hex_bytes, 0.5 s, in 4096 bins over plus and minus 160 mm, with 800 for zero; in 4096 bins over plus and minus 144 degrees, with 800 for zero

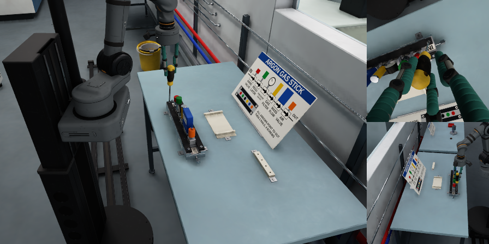R -67 629 1256, 0 100 1, -59 -1 81, 37. Base. Camera 846, 0 59 81, 100 0 0

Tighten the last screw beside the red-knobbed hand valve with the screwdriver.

831812802803801B92C71800800800
